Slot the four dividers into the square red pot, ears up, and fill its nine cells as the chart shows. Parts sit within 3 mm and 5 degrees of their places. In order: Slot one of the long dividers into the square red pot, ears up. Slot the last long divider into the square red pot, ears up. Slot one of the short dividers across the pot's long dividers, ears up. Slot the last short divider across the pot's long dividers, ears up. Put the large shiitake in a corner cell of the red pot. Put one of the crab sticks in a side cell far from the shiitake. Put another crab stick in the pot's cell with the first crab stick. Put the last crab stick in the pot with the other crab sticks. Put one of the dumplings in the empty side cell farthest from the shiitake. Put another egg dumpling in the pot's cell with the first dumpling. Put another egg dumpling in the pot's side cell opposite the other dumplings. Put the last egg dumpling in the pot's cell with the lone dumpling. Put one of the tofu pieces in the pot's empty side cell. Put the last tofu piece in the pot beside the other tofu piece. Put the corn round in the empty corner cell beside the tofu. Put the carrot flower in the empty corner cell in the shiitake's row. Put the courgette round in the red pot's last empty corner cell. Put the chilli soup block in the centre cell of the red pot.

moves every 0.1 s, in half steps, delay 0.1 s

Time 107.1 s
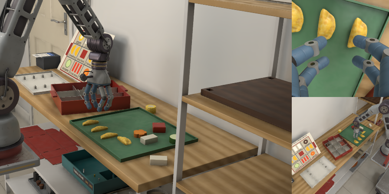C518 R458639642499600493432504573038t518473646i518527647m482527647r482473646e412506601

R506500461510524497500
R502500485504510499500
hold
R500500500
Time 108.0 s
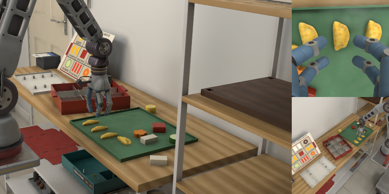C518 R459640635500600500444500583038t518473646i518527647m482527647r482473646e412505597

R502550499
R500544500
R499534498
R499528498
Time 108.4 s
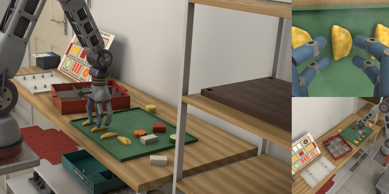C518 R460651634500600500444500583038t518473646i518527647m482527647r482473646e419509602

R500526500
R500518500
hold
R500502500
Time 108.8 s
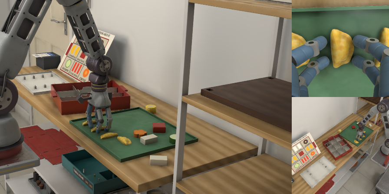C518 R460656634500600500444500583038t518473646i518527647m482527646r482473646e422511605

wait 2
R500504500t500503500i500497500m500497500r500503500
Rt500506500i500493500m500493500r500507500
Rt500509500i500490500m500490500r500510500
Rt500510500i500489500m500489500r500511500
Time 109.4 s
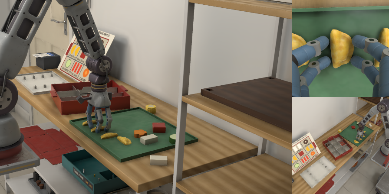C518 R459656634500600500444500583031t518477646i518524647m482523646r482477646e422511605

Rt500503499i500495499m500496499r500504499
R500506500i500496498m500497498r500503498
Rm500497498r500503498
hold
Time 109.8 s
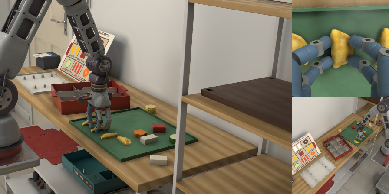C518 R459656634500600500444500583025t518480646i518520646m482520646r482480646e422511605

Ri500497499
R500502500
R500496500
R500486500
R500460500
R499436502
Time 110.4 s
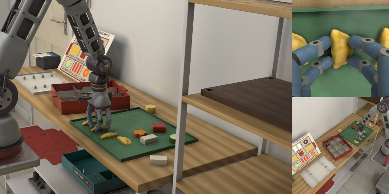C518 R459654634500600500444500583024t518480646i518520646m482520646r482480646e420510603

R493428512499494498500
R485436529500486500500
R473458548500476500500
R465480565500466500500
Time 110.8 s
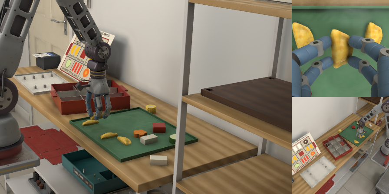C518 R458642637501600500441500581024t518480646i518520646m482520646r482480646e412506599

R457496573498460501500
R456498577500458500500
R454500578501460502500
R454500578501460502500
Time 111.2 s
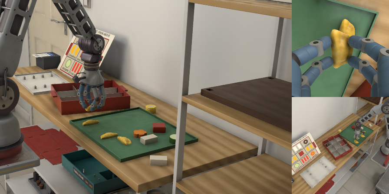C518 R450639651501600499422501563024t518480646i518520646m482520646r482480646e408506604

R455502580500460500500
R457500579502458499500
R456500577502460501500
R454500578501460502500i500498500
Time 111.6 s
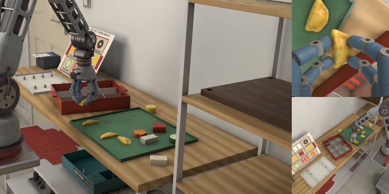C518 R440639669501600500406501535024t518480646i518520646m482520646r482480646e405509614

R455502580500460500500
R455500580500458500500
R456500577502460499500
R457500579502460501500
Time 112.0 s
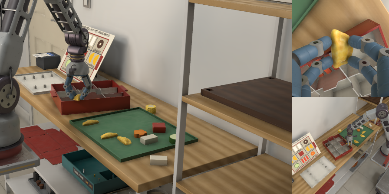C518 R430639685501600499400501507024t518480646i518520646m482520646r482480646e402513623

R454500578501460502500
R454500578500460500500
R459500573502462499500
R465500565502466499500
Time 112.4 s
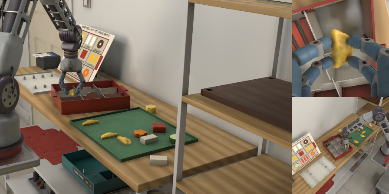C518 R422639699501600500402501483024t518480646i518520646m482520646r482480646e400516630

R475500546501476502500
R484500527500486500500
R494500510
hold
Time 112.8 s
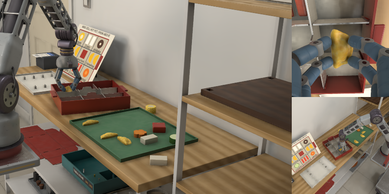C518 R417639709501600500406501465024t518480646i518520646m482520646r482480646e397520636

Ri500498499
R500500500
hold
R500510500
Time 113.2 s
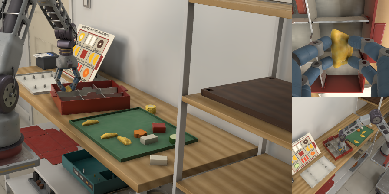C518 R417639709501600500406501465024t518480646i518520646m482520646r482480646e397520636

R499530498
R499542498
R499540498502498499500
R500526500
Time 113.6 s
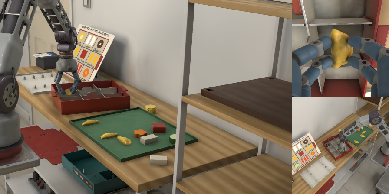C518 R417645709501600500406501465024t518480646i518520646m482520646r482480646e398522639

R500512500
hold
hold
hold
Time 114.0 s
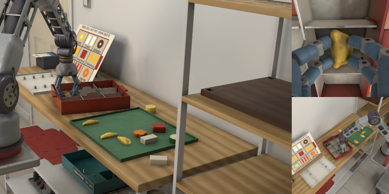C518 R417648709501600501407501464024t518480646i518520646m482520646r482480646e398523639

Rt500501500i500499500m500499500r500501500
Rt500501500i500499500m500499500r500501500
R500490500t500499500i500501500m500501500r500499500
R500474500
R500462500i500501500
R500462500t500498500i500502500m500502500r500498500
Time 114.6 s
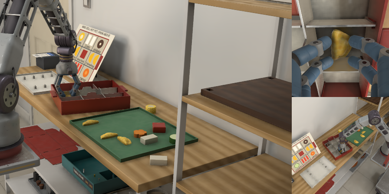C518 R417644709501600501407502464025t518479646i518521646m482520646r482479646e398521637

R500472500
Rm500502501r500498501
R500496500
Ri500501500
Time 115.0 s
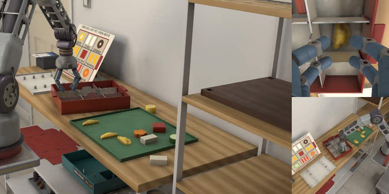C518 R417640709501600501407502464029t518478646i518522646m482522646r482478646e397519635

Rt500499501
Rt500497501i500503501m500502500r500498500
Rt500494501i500506501m500506500r500495500
Rt500492500i500509500m500509500r500491500
Rt500490500i500510500m500511500r500490500
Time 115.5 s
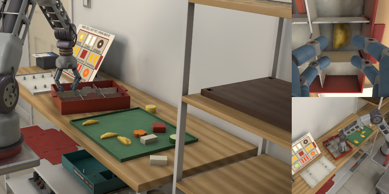C518 R417640709501600501407501464041t518472647i518528647m482528647r482472647e397519635

Rt500489500i500511500m500511500r500489500
Rt500489500i500511500m500511500r500489500
Rt500489500i500512500m500511500r500488500
Rt500489500i500512500m500512500r500488500
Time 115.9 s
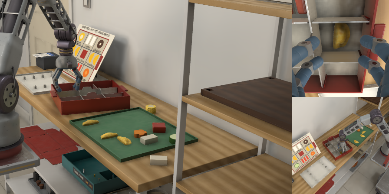C518 R417640709501600501407501464068t518458647i518541647m482541647r482459647e397519635

Rt500489500i500512500m500512500r500488500
Rt500489500i500511500m500512500r500488500
Rt500490499i500511499m500511499r500489499
Rt500489499i500511499m500511499r500489499
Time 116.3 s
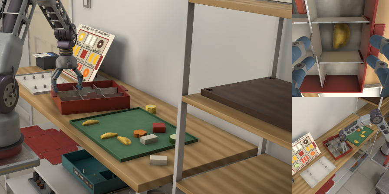C518 R417640709501600501407501464096t518444647i518555647m482556647r482444647e397519635

Rt500489500i500512500m500511500r500489500
Rt500491501i500512500m500512500r500488500
Rt500491500i500511500m500511500r500489500
R506494500502504491500t500493500
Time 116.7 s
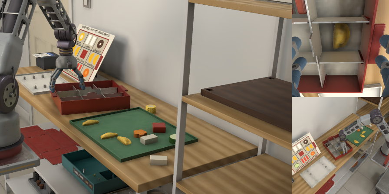C518 R417640709501600501407501464122t518432647i518569647m482569647r482431647e397519635

R515488502505508480500
R519482503509510471500
R522482505510510466500
R522480505510510466500
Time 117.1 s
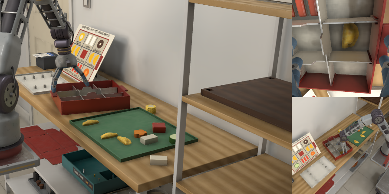C518 R420637709516599505406516469126t518426647i518574646m482574647r482426647e395518634

R522482505508508467500
R523484502510510466500
R519488503510510466500
R515510502508508475500
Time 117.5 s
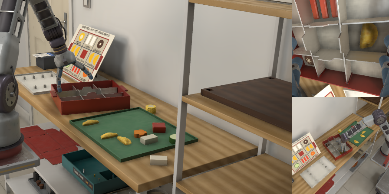C518 R426633710541591510412542479126t518426647i518574646m482574647r482426647e390516632

R509540502
R506560500
R502560499
R502546499
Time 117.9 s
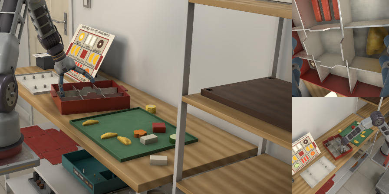C518 R427641711546588510414547481126t518426647i518574646m482574647r482426647e390519636

R504530501
R510516506500496500500
R513506511500490500500
R516500512500488500500
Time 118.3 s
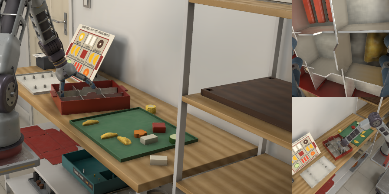C518 R429647712545588511414547478126t518426647i518574646m482574647r482426647e391522640

R516500512501488498500
R516500514501488498500
R514500515500486500500
R511502512500490500500
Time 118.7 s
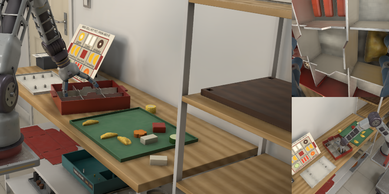C518 R432647715544588516417547471126t518426647i518574646m482574647r482426647e393523641

hold
R502500499
hold
hold
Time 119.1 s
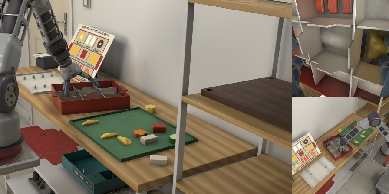C518 R433647715544588517417547469126t518426647i518574646m482574647r482426647e394523641

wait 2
R502502501
hold
R502498501
R498486501i500499501
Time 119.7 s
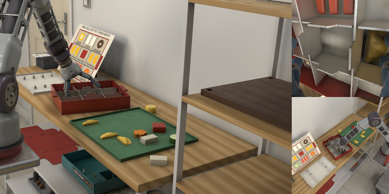C518 R433647715544588517417547469126t518426647i518574646m482574647r482426647e394523641

R498472499
R496450499
R498434501i500500499
R500436500
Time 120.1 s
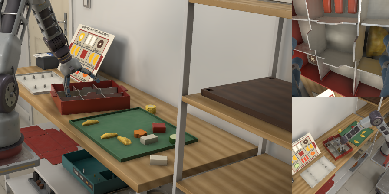C518 R432640715544588517417547469126t518426647i518574647m482574647r482426647e393520638

R500452500
R500476500i500501500
hold
hold
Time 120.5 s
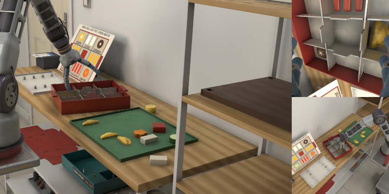C518 R432631715544588517417547469126t518426647i518574646m482574647r482426647e392516632

R505500486501508504500t500502500i500497500m500498500r500502500
R510502468502518508500t500506500i500494500m500495500r500505500
R517506440504534514500t500508500i500491500m500492500r500508500
R523510420505548517500t500510500i500491500m500490500r500510500
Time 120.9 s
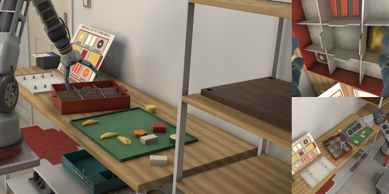C518 R434632709542590513412543480120t518432647i518568647m482568647r482432647e393515630

R527512404506556521500t500509500i500490500m500490500r500510500
R528512400508560523500t500507500i500490500m500490500r500510500
R527512396508560523500t500506500i500489500m500490500r500510500
R529512395506560523500t500505500i500489500m500489500r500511500
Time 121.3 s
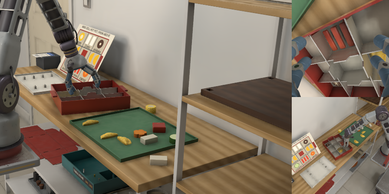C518 R439634691532595504406531515099t518441647i518557647m482557647r482443647e396512624

R529512397506560523500t500506500i500489500m500489500r500511500
R529512397506562523500t500507500i500489500m500489500r500511500
R529512395506562523500t500508500i500489500m500489500r500511500
R529512395506560523500t500508500i500488500m500489500r500511500
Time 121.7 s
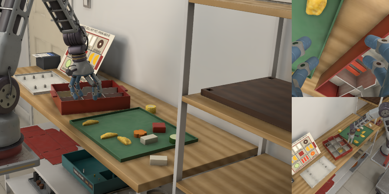C518 R444637670517599499417515554078t518450647i518543647m482544647r482456647e402508614

R525510407506552521500t500508500i500488500m500489500r500511500
R521508422505544517500t500509500i500489500m500489500r500511500
R515508447504532514500t500509500i500495500m500495500r500505500
R508504469502518508500t500509500i500496500m500495500r500505500
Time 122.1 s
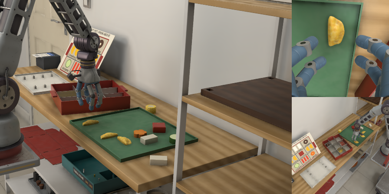C518 R448639653502600500440502580053t518461647i518530647m482531647r482469647e406506605

R503502487499508502500t500510500
R501500496498502501500t500506500
Rt500503499i500496499m500496499r500504499
R500500500t500502500i500500499m500499500r500501500
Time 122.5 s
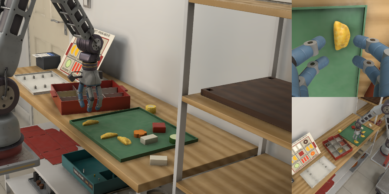C518 R449639650500600500444500583039t518471647i518526646m482526647r482474647e408506603

Rt500502500i500501500
R500512500m500501500r500499500
R500532500
R500548500
R500552500
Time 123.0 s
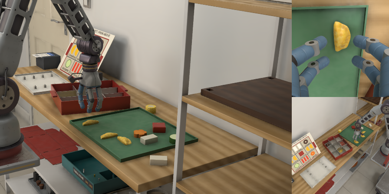C518 R449642650500600500444500583039t518473647i518527647m482527647r482473647e409507605

R500546500
R500538500
R500530500
R499530498
